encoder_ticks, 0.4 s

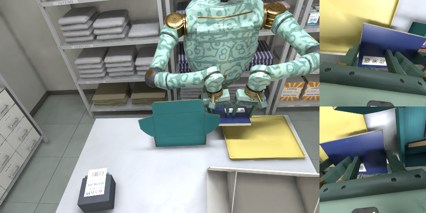R joints 66 26 -64 104 108 -117 111, 454 -63 121, 1 20 -98, -5 -98 -20, 64. L joints 80 24 -82 98 110 -100 101, 459 38 119, -2 -19 -98, -4 -98 19, 64. Torso joints 336. Base. Camera 1165 -232 827, -74 -10 -66, -4 99 -11
2801,2342,1316,3228,3275,716,3307,64,2963,2324,1115,3167,3301,909,3198,64,336,0,0,2048

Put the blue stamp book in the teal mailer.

2752,2495,1386,3273,3316,735,3159,62,2963,2143,1109,3036,3265,921,3261,62,337,0,0,2048
